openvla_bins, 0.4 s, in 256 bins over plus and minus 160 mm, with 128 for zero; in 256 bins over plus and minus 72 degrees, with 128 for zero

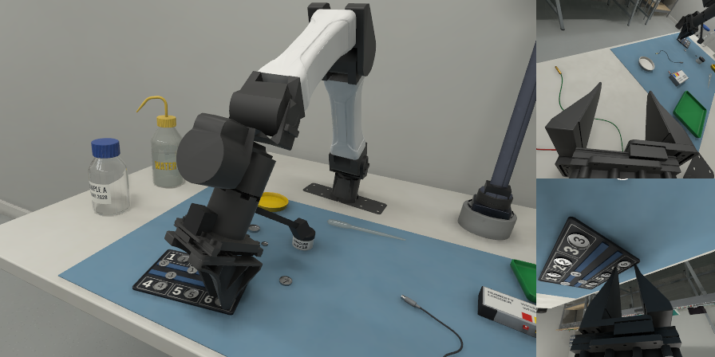R -62 155 441, -38 92 6, 67 32 -67, 28. L 633 195 262, -92 39 -7, -30 -55 78, 75. Camera 332, 8 -92 -37

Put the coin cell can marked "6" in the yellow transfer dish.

127 129 129 128 128 128 80 128 128 128 128 128 128 255
